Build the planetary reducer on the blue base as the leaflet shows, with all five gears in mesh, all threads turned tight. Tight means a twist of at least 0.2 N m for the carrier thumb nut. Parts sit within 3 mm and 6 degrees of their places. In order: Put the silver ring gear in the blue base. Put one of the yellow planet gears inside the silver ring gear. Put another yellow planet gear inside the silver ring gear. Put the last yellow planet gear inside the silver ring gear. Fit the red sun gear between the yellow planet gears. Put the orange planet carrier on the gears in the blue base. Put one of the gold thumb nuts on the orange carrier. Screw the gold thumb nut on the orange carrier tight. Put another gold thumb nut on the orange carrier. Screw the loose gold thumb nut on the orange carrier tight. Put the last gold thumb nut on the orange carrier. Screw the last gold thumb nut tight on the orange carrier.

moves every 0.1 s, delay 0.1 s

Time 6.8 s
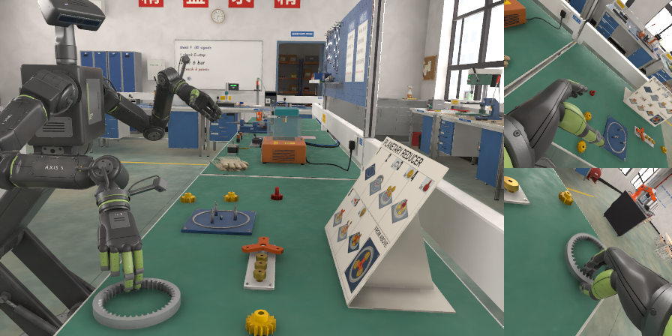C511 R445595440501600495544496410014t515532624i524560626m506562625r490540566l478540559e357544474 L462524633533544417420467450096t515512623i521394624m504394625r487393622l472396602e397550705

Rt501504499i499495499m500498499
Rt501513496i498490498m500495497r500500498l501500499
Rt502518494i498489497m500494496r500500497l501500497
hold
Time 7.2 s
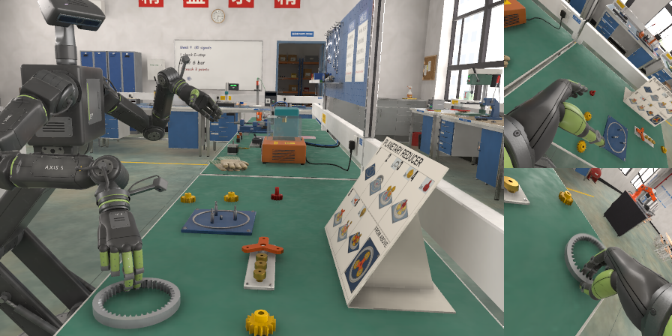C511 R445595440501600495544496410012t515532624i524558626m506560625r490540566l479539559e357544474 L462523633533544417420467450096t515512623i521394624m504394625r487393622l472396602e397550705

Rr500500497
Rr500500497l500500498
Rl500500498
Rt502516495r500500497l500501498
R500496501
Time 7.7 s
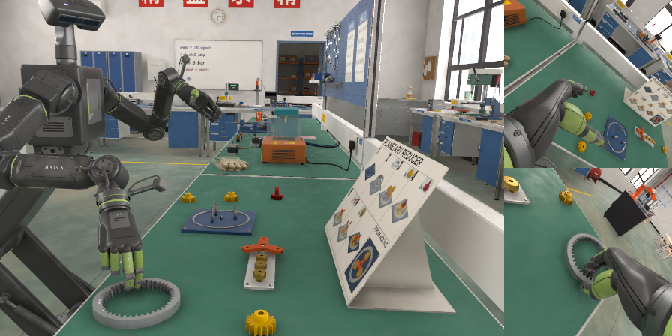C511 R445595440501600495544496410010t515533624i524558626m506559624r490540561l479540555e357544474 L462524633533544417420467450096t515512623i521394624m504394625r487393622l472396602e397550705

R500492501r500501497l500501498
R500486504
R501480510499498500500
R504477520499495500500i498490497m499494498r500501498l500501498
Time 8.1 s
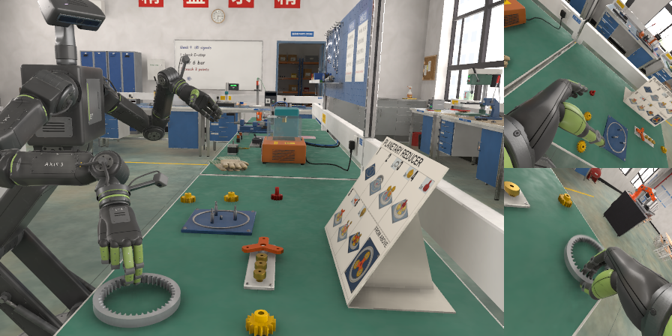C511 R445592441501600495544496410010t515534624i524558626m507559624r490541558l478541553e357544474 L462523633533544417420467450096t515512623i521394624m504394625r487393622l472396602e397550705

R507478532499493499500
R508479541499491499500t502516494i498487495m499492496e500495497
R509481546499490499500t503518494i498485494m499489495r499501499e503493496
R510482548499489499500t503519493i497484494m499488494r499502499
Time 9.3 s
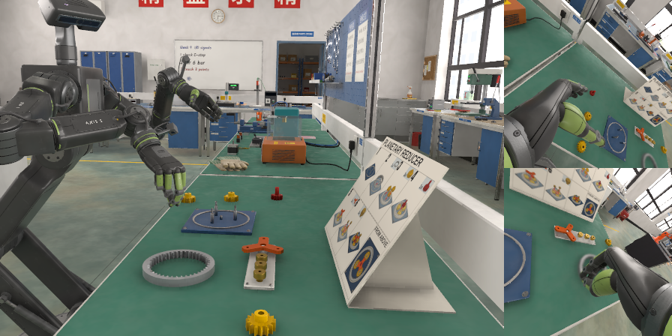C511 R457569499506600494579491440000t515541624i524552626m506553625r490540564l479539558e374531469 L462524633533544417420467450096t515512623i521394624m504394625r487393622l472396602e397550705

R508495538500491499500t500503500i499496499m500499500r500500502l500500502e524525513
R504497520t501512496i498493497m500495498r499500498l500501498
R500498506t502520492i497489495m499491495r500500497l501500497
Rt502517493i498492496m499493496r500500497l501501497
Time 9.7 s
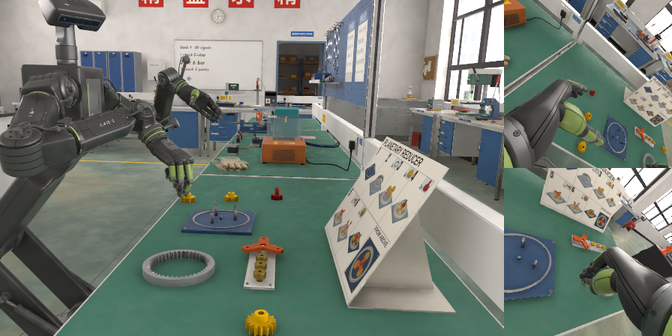C511 R459568509508600494584490446000t514543624i523549625m506552625r490540565l479539558e381538472 L462524634533544417420467450096t515512623i521394624m504394625r487393622l472396602e397550705

Rt502507498i499496499m500498499r500500497l501501497
Rt501501500i500499500m500500501l500500498
R499501496500502500500t501497500i500502500m500503501
R498504490500504500500t500490501i501509501m500510501r500500502l500500502
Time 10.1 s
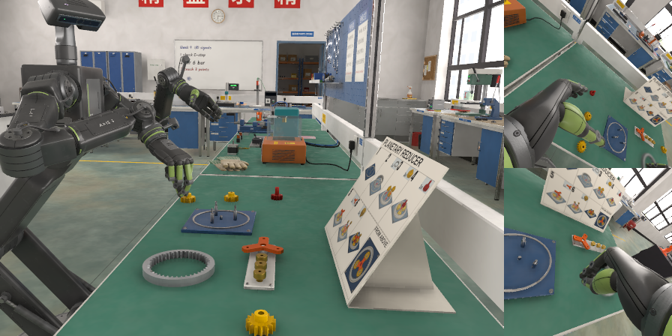C511 R459568509508600494583490445000t515542624i524550626m506552625r490540561l479540555e380538472 L462524633533544417420467450096t515512623i521394624m504394625r487393622l472396602e397550705

R497509479500507500500t500483500i501517500m500512500l500499503
R496513468501510501500t501484501i501517501m501515500r500500502
R495516461501513501500i500513499r500500502l500500502
R495518459501514501500t500496500i499507499r500500502l500500502
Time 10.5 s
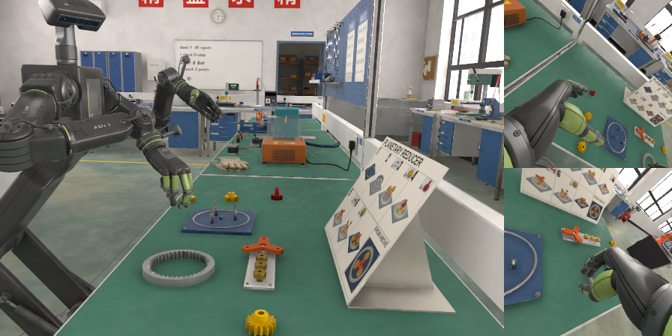C511 R458573498506600494576492436023t515527625i524564626m506566625r490540564l479539558e376534470 L462524633533544417420467450096t515512623i521394624m504394625r487393622l472396602e397550705

R495517460501513501500
R496515462501512500500r500500501
R496512469501511500500
R497508477501509500500
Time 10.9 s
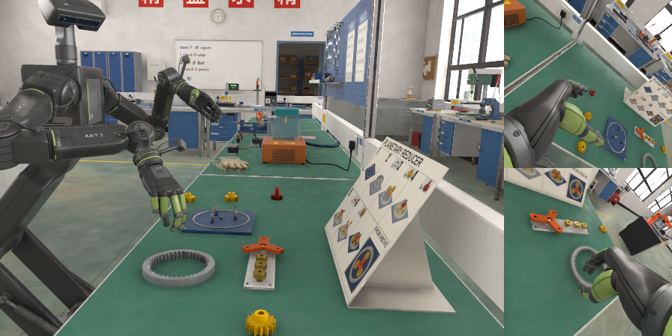C511 R457581481504600496563494422029t515525624i523569626m507570625r490540566l478539560e370533469 L462524633533544417420467450096t515512623i521394624m504394625r487393622l472396602e397550705

R498503486500505500500
R498501494
R499500499
R499500500
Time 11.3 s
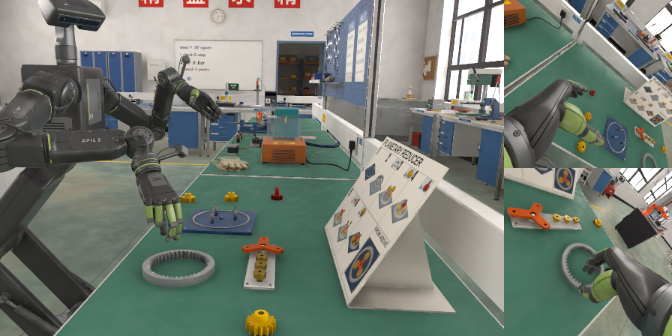C511 R456583476503600496558495418030t515525624i523569626m507570625r490540566l478539560e368535469 L462524633533544417420467450096t515512623i521394624m504394625r487393622l472396602e397550705

hold
R499500501
Re501497499
hold
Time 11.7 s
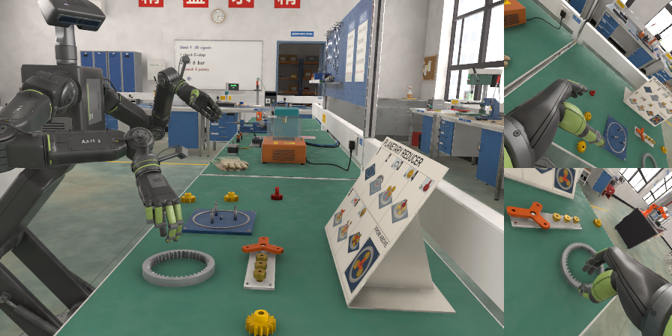C511 R456584475503600496558495418030t515525624i523569626m507570625r490540566l478539560e368535469 L462524633533544417420467450096t515512623i521394624m504394625r487393622l472396602e397550705

hold
R498503501
R497507501
R496513500499501501500
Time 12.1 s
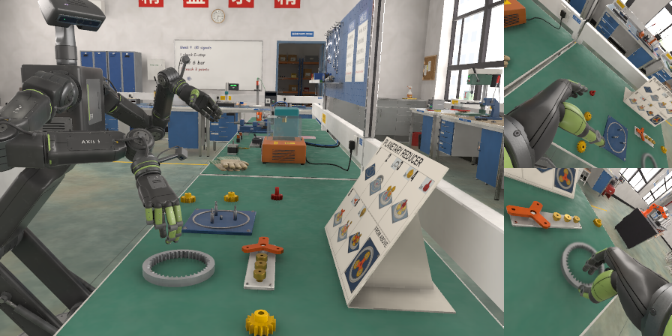C511 R456585475503600496558495418030t515525624i523569626m507570625r490540566l478539560e368534469 L462524633533544417420467450096t515512623i521394624m504394625r487393622l472396602e397550705

R496518500
R498519500
R499516500
R499511500
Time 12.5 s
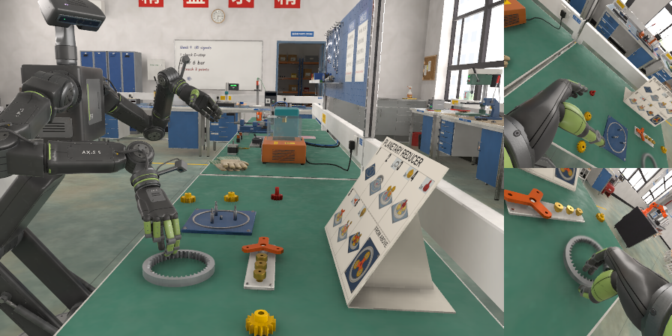C511 R455593475502600495557495418030t515525624i523569626m507570625r490540566l478539560e368538470 L462524633533544417420467450096t515512623i521394624m504394625r487393622l472396602e397550705

R499507501
hold
Rt501500500
Rt501504500i500494500m500495500
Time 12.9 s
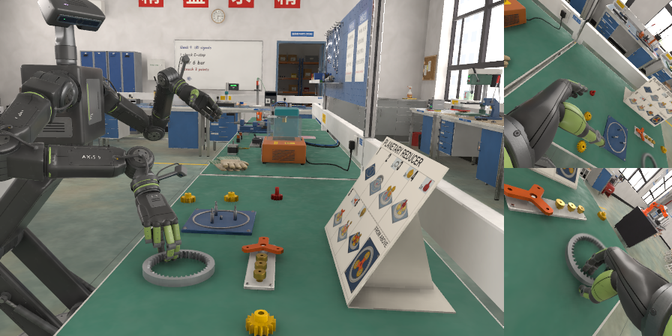C511 R455595475502600495557495418029t514525624i523569626m507570625r490540566l478539560e368540471 L462523634533544417420467450096t515512623i521394624m504394625r487393622l472396602e397550705

hold
R499502500i500494500m500495500
Rt501505500i500494500m500495500
Ri500494500m500495500
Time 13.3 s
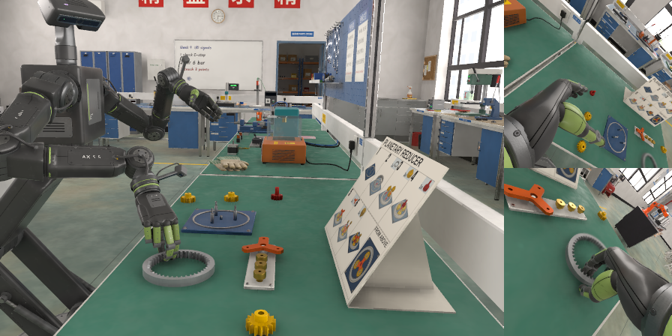C511 R455595475502600495557495418022t514527624i523563626m507564625r490540566l478539560e368540471 L462523634533544417420467450096t515512623i521394624m504394625r487393622l472396602e397550705

Rt501505500i500499500m500495500
Rt501505500i500500499m500495500
Rt500505500m500495500
Rt500505500m500499500
Rt500504499i500498500m499497499
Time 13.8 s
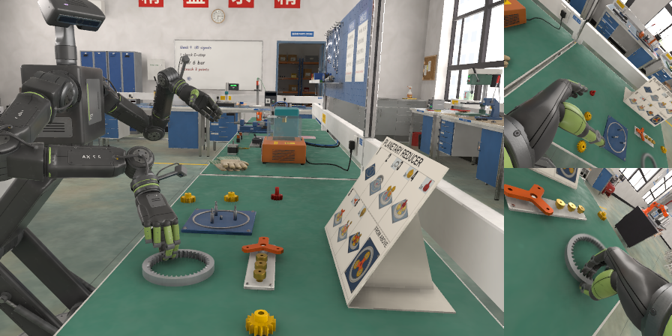C511 R455595475502600495557495418014t515531625i524561625m507559626r490540566l478539560e368540471 L462523634533544417420467450096t515512623i521394624m504394625r487393622l472396602e397550705

Rt501513496i499494499m499493497r500500498l501501498
Rt502520493i499490497m499489495r500500497
Rt503523491i498490496m499488493l501500497
Rt503523492m499487494r500500497l500500497
Ri498491497r500500497
Ri499491497r500500497l500500498
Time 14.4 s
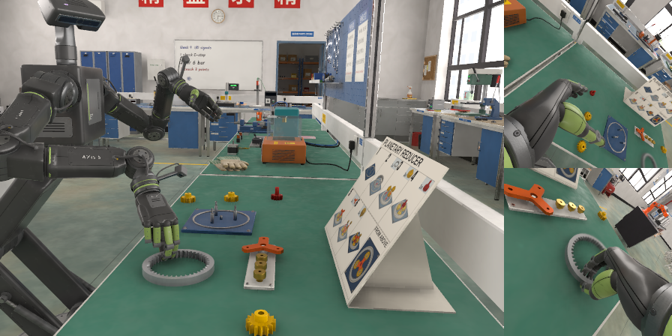C511 R455595475502600495557495418009t515533624i523558625m506558625r490540563l479539557e368540471 L462523634533544417420467450096t515512623i521394624m504394625r487393622l472396602e397550705

Rr500500497l501501498
R499501500
R499497500r500501497l500501498
R499492500
R499481500e501488495
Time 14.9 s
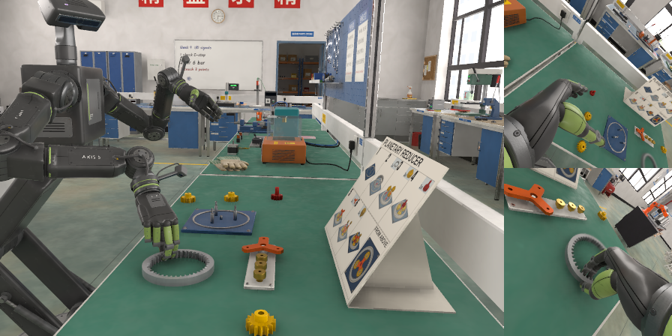C511 R455595475502600495557495418009t515533624i523558625m506557626r491540559l479541553e368540471 L462524633533544417420467450096t515512623i521394624m504394625r487393622l472396602e397550705

R499473502t502522492r499501499l500501498e502484494
R500469504500499500500
R501468508500498500500
R502472515499496499500i498489495m499485492r500502499
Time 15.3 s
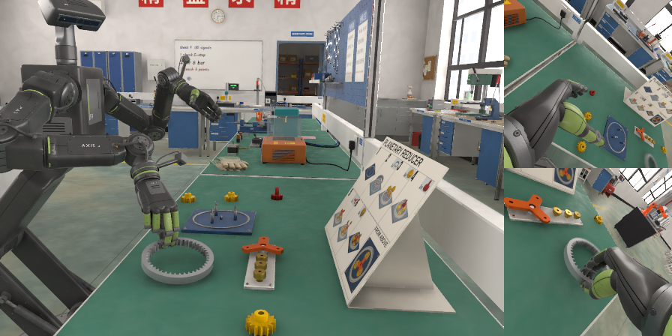C511 R455586475502600495558495418009t515534624i523559625m506559627r490541557l478542551e368534469 L462523633533544417420467450096t515512623i521394624m504394625r487393622l472396602e397550705

R503475523499494499500
R504477529499492499500
R504478532499491499500
R505480533499491499500
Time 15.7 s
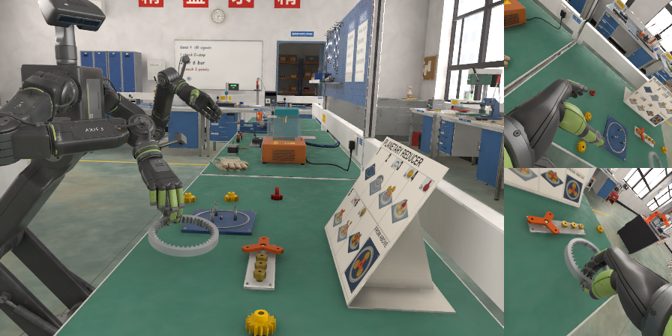C511 R457575484503600495564494424009t515535624i523559625m506559627r490543556l478542551e371530468 L462524633533544417420467450096t515512623i521394624m504394625r487393622l472396602e397550705

R505481533499491499500
R505484534499490498500
R505489536499490498500t501520493
R506494536499490499500
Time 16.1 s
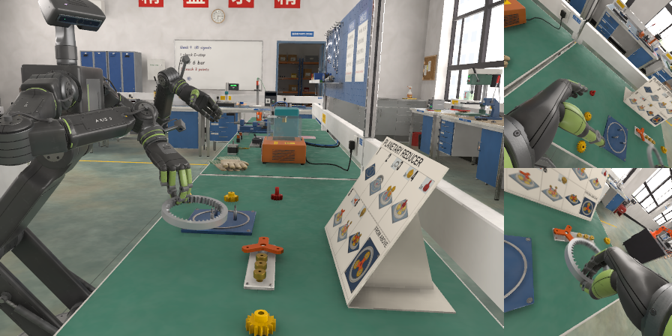C511 R459568499505600494574492434009t515535624i523559625m506558627r490543556l478542551e378532470 L462524633533544417420467450096t515512623i521394624m504394625r487393622l472396602e397550705

R506496537500490499500
R505498538500489498500
R505498537499489498500
R506498537499490498500
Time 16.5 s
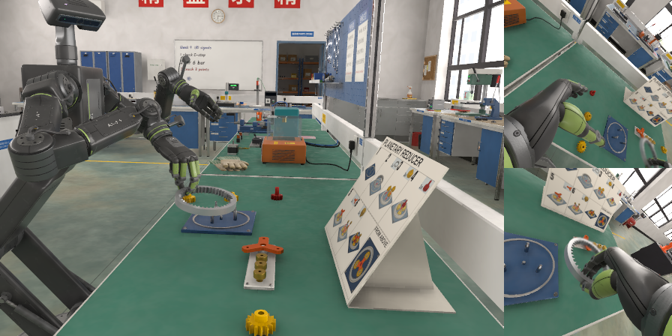C511 R462567515507600495584491446009t515534624i523559625m506559627r490543556l478542551e387541476 L462524633533544417420467450096t515512623i521394624m504394625r487393622l472396602e397550705

R506498537500490498500
R505500536500490498500
R505501533500491498500
R504502529500492499500
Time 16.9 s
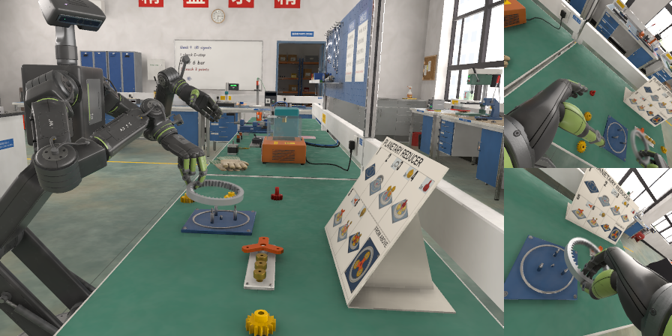C511 R465567532510599496591489461009t514534624i523559625m506559627r490543556l478542551e397550485 L462524634533544417420467450096t515512623i521394624m504394625r487393622l472396602e397550705

R503502525500493499500
R503503520500494498500e508504508
R502504517500495498500
R501507512500496499500t501519493i499489496m500484491
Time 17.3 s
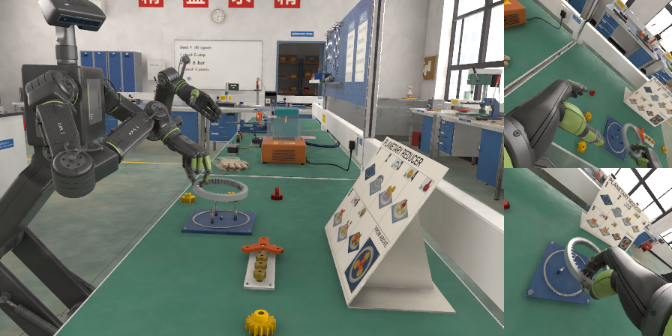C511 R466569542512599497594488470009t514534624i523559625m506559627r490543556l478542551e400553489 L462524634533544417420467450096t515512623i521394624m504394625r487393622l472396602e397550705

R500510508
R499512504
R499510501
R499507500
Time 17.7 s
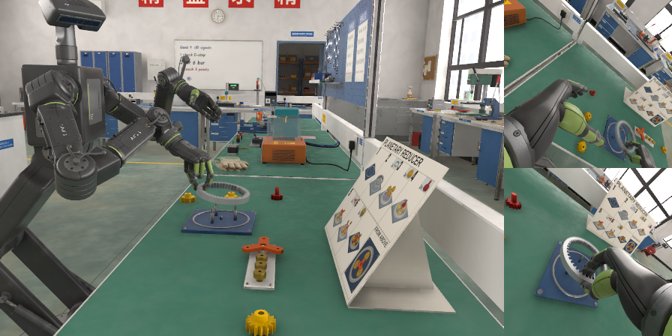C511 R467574545512599497595488473009t514534624i524558625m510559627r490543556l478542551e400555491 L462524634533544417420467450096t515512623i521394624m504394625r487393622l472396602e397550705

R499503500t502521493i498491497
R499500500
R499499500
R499499500
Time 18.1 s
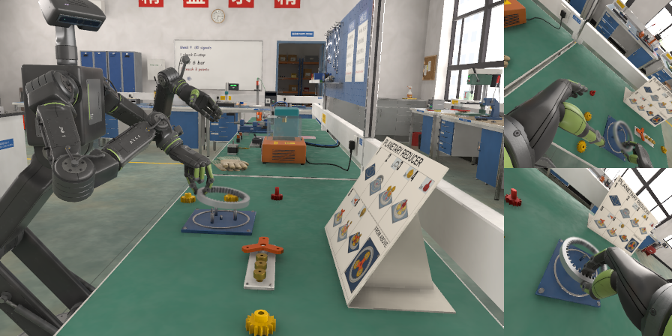C511 R467576545512599497595488473009t514534624i524558625m510559627r490543556l478542551e399556491 L462524634533544417420467450096t515512623i521394624m504394625r487393622l472396602e397550705

R499499500
R499499500t503521493
R499499500t504521493m495483490
hold
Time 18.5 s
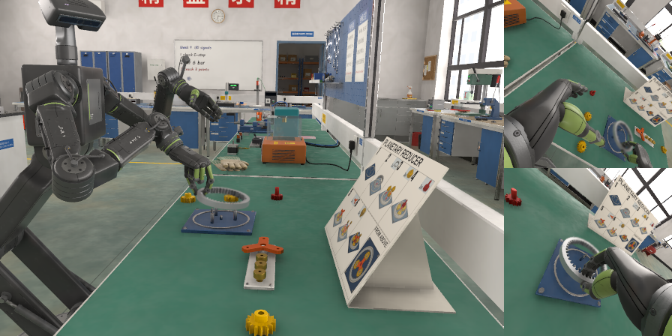C511 R467577545512599497595488473009t514534624i524558625m510559627r490543556l478542551e399556491 L462524634533544417420467450096t515512623i521394624m504394625r487393622l472396602e397550705

hold
R499498500499500499500
Rt503521492m501486492
R499498501
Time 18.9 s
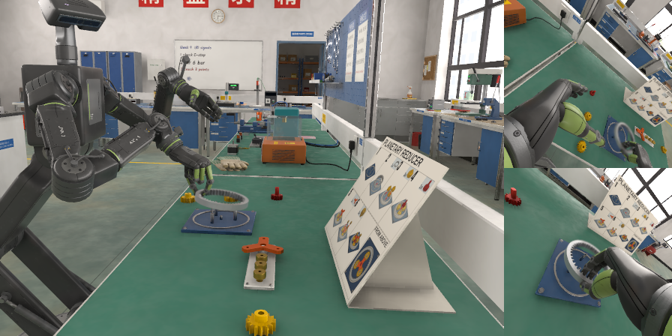C511 R467577545512599497595487473010t515533624i523559625m505557626r490543556l478542551e399556491 L462524634533544417420467450096t515512623i521394624m504394625r487393622l472396602e397550705

hold
R498499500501500499500
R497500499502500499500
R496503498503500500500
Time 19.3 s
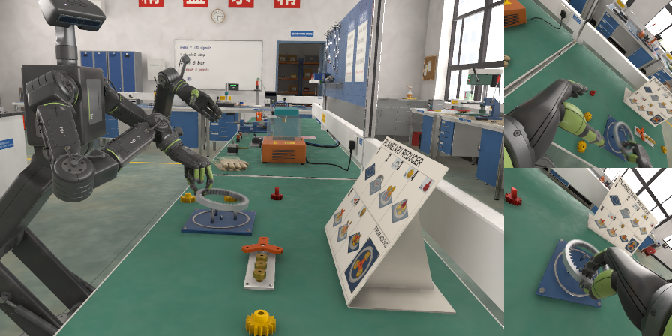C511 R467577545513599497595487473009t516534624i524559625m508558626r490543556l478542551e398556491 L462524634533544417420467450096t515512623i521394624m504394625r487393622l472396602e397550705

R496506498504501500500
R497510499503501501500t500521493m497485492
R498512499502500503500
R499512500502500503500
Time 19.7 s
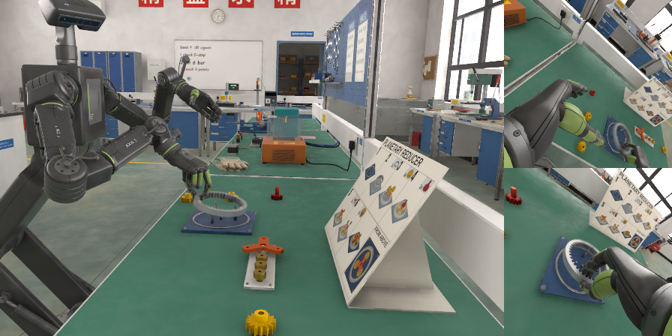C511 R465580545511599502595490472009t516534624i524559625m508558626r490543556l478542551e395556489 L462524634533544417420467450096t515512623i521394624m504394625r487393622l472396602e397550705

R500510499501500503500
R500507500
R501505500500499501500
R501504500
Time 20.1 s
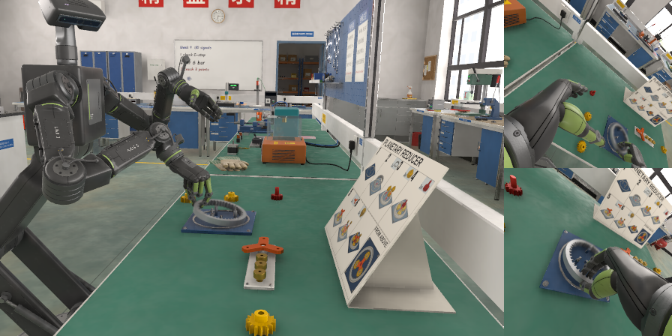C511 R465585544506600504596495472009t515534624i524558625m507558626r490543556l478542551e394557489 L462524634533544417420467450096t515512623i521394624m504394625r487393622l472396602e397550705

R501504499500500499500
R500505499
R499506500500500498500
R499505501
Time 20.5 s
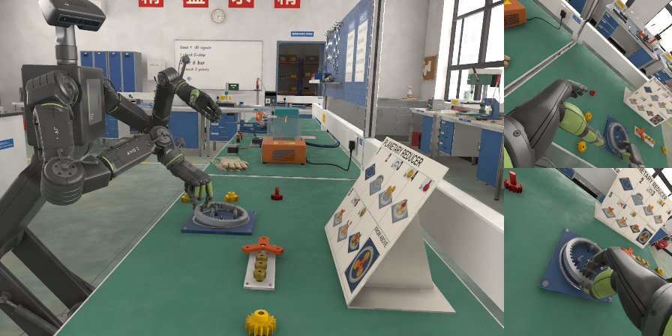C511 R466588544506600504596495472009t515533625i524558625m506557625r490543556l478542551e393557489 L462524634533544417420467450096t515512623i521394624m504394625r487393622l472396602e397550705

R498504500499500498500
R498503501
hold
R499500500
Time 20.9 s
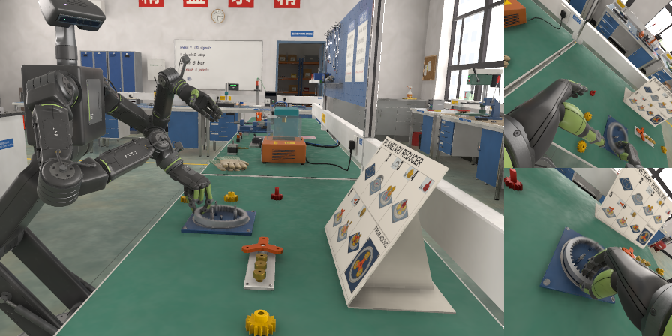C511 R466590544509600503596492472009t515532625i524557625m506556625r490543556l478542551e392558489 L462524634533544417420467450096t515512623i521394624m504394625r487393622l472396602e397550705

hold
hold
hold
Rt501523491i498492497m499488493
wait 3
